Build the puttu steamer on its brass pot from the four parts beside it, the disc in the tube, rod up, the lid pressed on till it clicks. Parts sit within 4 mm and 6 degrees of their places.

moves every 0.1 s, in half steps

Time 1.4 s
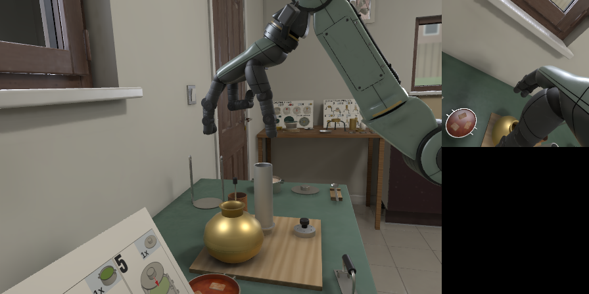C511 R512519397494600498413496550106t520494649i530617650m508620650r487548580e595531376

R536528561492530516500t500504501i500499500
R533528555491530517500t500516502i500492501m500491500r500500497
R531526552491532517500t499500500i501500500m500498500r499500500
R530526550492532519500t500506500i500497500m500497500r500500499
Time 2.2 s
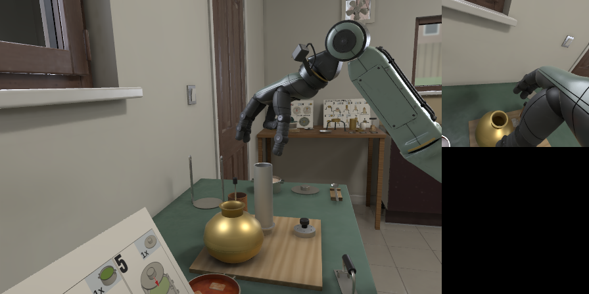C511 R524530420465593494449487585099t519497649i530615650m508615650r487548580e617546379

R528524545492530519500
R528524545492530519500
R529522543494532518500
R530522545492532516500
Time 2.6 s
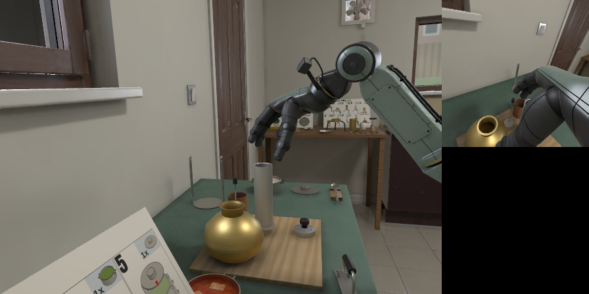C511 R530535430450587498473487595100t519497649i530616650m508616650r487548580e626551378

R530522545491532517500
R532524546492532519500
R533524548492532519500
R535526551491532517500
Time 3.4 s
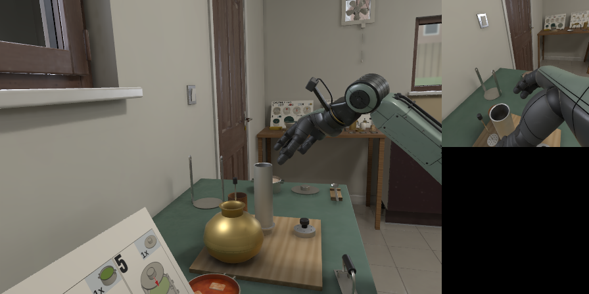C511 R543545453432572514519499598100t519497649i530616650m508616650r487548580e639556376

R506514521499510506500
R502508509500506503500
R500502503
hold
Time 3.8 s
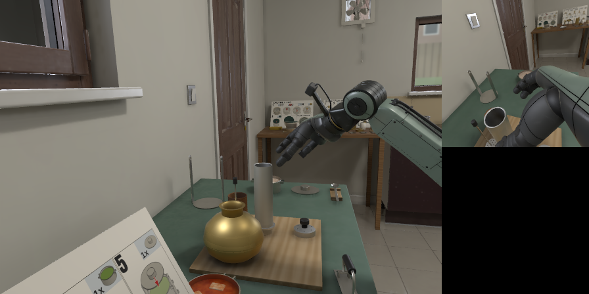C511 R543547456431570517524500597100t519497649i530616650m508616650r487548580e640556376

hold
R497502500i500498500
R481520505t500504500i500495500m500496500
R465538510t500508500i500492500m500493500
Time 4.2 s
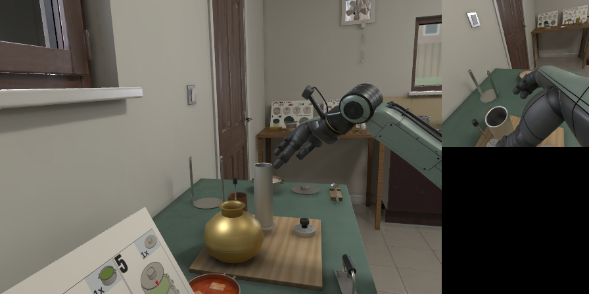C511 R541550456431571517524500597095t519499649i530612650m508614650r487548580e639556376

R456548512t500510500i500490500m500490500
R457546511t500511500i500489500m500489500
R468534508t500511500i500489500m500489500
R480520503t500511500i500489500m500489500
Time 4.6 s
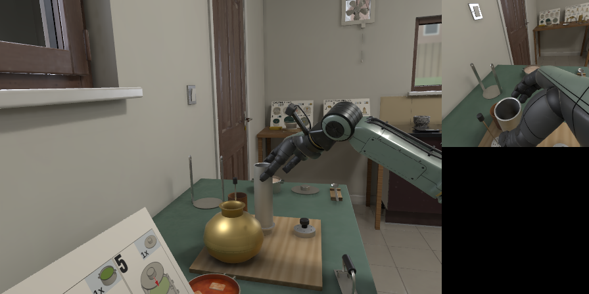C511 R532558459431571517523500597068t519512649i530598650m508600650r487548580e636555377

R491510502t500510500i500489500m500489500
Rt500510500i500489500m500489500
Rt500509500i500495500m500490500
Rt500496500i500496500m500495500
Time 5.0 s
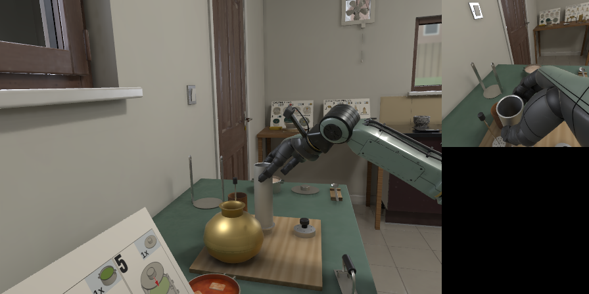C511 R532559459431570517524500597048t519521649i530589650m508588650r487548580e635554377

Rt500501500i500499500m500499500
Rt501509498i500496499m500497498r500500497
Rt501518497i499493499m500494498r500500496
Rt501519497i499491499m500492498
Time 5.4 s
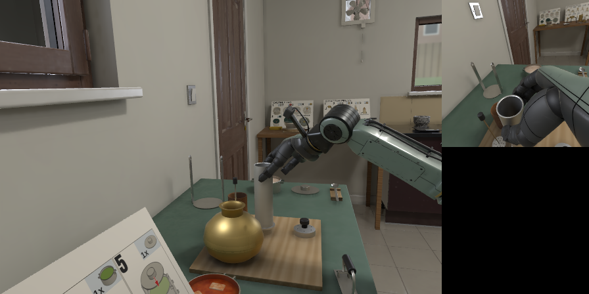C511 R532559459431570517524500597046t519522648i530587650m508587649r487549577e635554377

R500494500t501518497i499489498m500490497r500500496
R500474500t501518497i499488498m500489497
R498450497t502519497r500500497
R490430487r500501497
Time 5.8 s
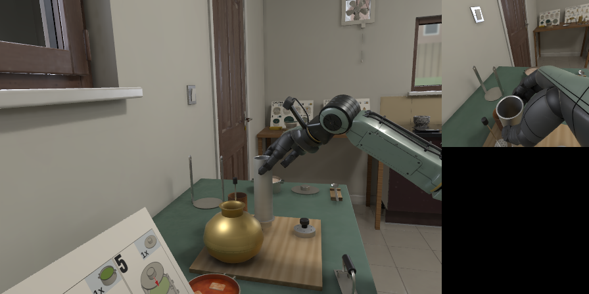C511 R531553458431571517524500597046t518521649i530586650m508586649r487549573e634554378

R481418476500498500500
R474414467500496500500i499490498m500491498r500501497
R470416462500496500500
R469416461500494500500r500501497
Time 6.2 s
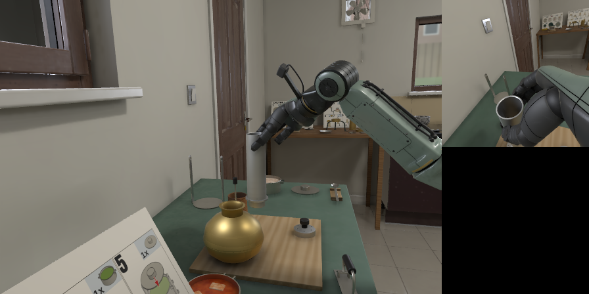C511 R526534451431570515521500598046t518521649i530586650m508586650r487550570e624550381

R467420458
R458436449499496498500
R447458443499494498500t503520496r500501499
R445482444
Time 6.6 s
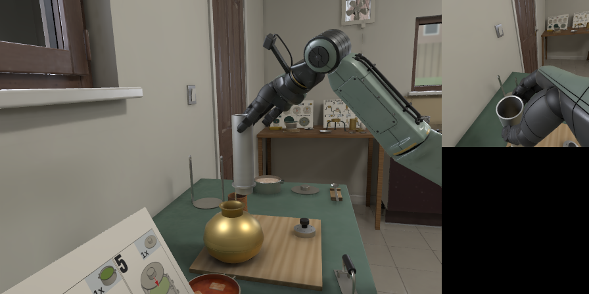C511 R515522439431571512518500598046t519521649i531586650m508586650r487551568e613544380

R453498450500496500500
R467508465
R480514478
R491512489
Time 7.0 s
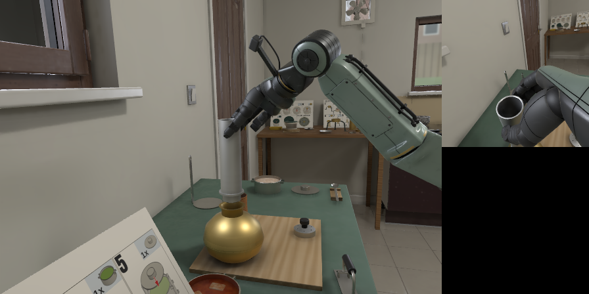C511 R509525432431571512517500599045t519521649i531586650m508586650r487551567e609542376

hold
hold
R500498500
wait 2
R502504499
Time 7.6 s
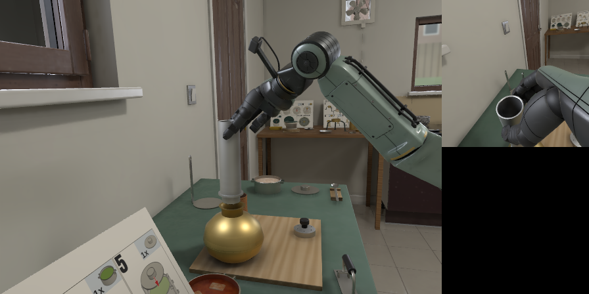C511 R508525432430571512517500599045t519521649i531586650m508586650r487551567e609543376

R502512496
R500516497502500499500
R500518500
R502520499
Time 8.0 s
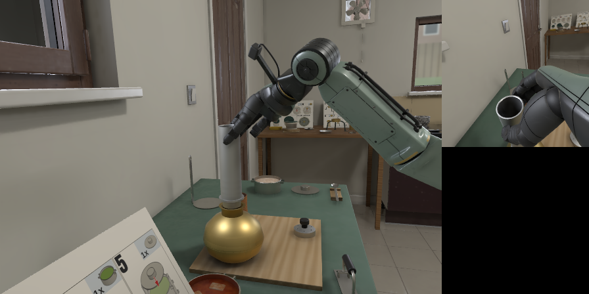C511 R508528432431571512517499599045t519521649i531586650m508586650r487551567e611544375

R502520499
R500514500
R500510500
hold
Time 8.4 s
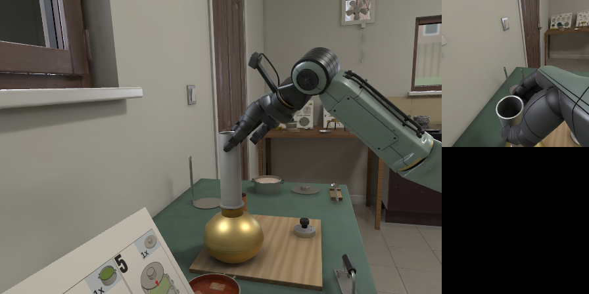C511 R508532432431571512517499599045t519521649i531586650m508586650r487551567e613545375

Rt504520497m499491497
hold
hold
R502500499t502518497i499491498m500492498
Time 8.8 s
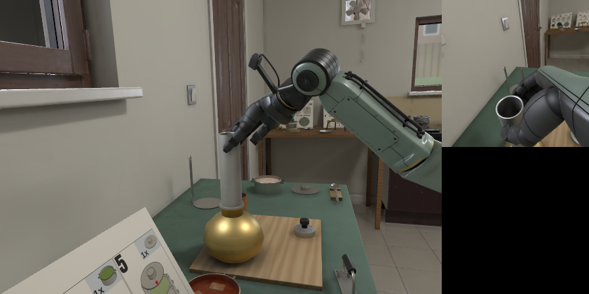C511 R508532432431571512517499599045t520521649i530586650m508586650r487551567e613545375

Rt501508499i500496499m500496499
Rt499500500i500501500m500501500
Rt500499500
Ri500501500m500501500
Rt500499500m500501500
Rt500498500i500502500m500502500
Rt500495500i500507500m500506500r500499502
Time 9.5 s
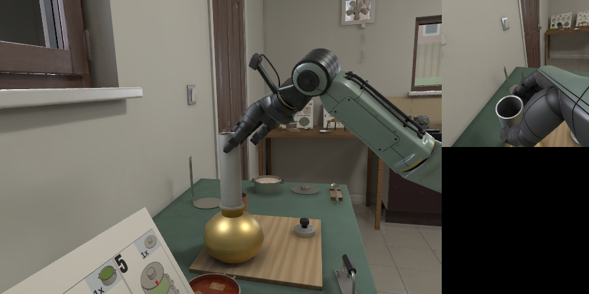C511 R509532432431571512517499599051t520519649i531588650m508588650r487551567e613545375

Rt500493500i500510500m500510500r500498506
Rt500492500i500511500m500512500r500499506
Rt500493500i500509500m500509500r500499507
Rt500497500i500505500r500499506
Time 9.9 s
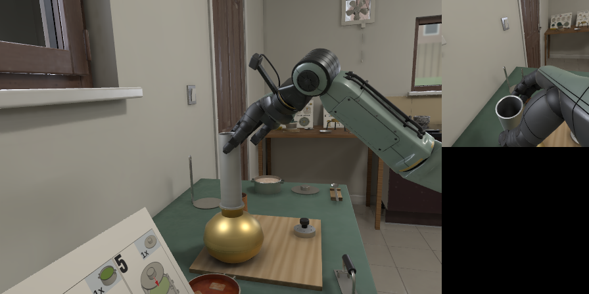C511 R509532432431571512517499599071t520510649i531601650m508600650r487550574e613545375

Rm500502500r500499505
Rr500499503
hold
Rr500500501
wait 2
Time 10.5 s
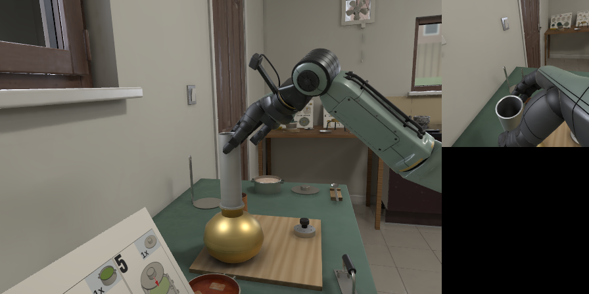C511 R509532432431571512517499599074t520509649i531602650m508602650r487548580e613545375

R513478497t500498500i500503500m500503500
R527460499t500494500i500506500m500507500
R543472509500496500500t500491500i500509500m500510500
R553502525498494501500t500489500i500511500m500511500
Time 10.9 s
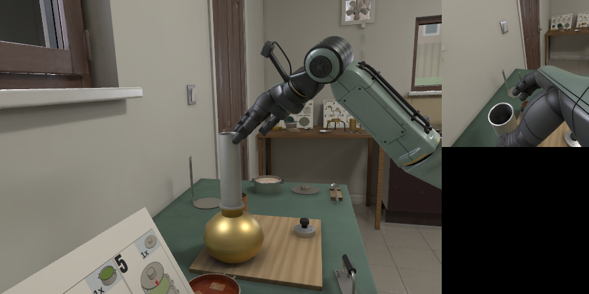C511 R516527433430571511515499599089t520502649i531610650m508611650r487548580e614546375

R551540542500492503500t500489500i500511500m500511500
R541566555500488503500t500492500
R528578562500488503500
R519576566501488502500
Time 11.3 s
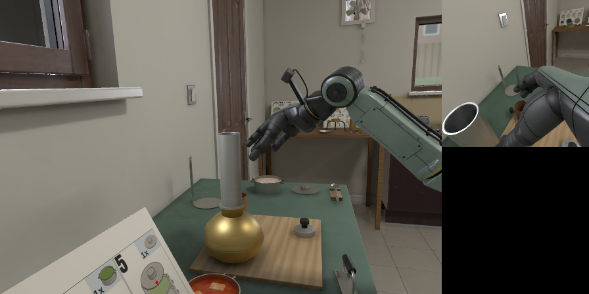C511 R523541445429570504506500600108t519492649i531619650m508619650r487548580e628552378

R513574571501488502500
R508572575500488503500
R505568577500488503500
R505566580500490503500
